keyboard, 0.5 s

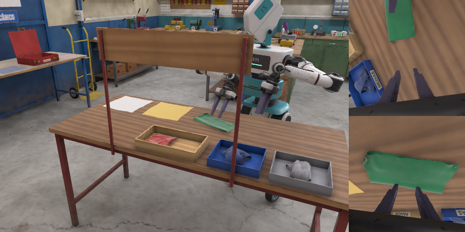R 259 662 1589, -42 83 -37, 67 0 -74, 49. L 480 582 1434, -32 94 -13, 69 32 65, 37. Base. Camera 1523, 0 39 92, 100 0 0

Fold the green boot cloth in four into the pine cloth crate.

R> a4 f33 s3 l1
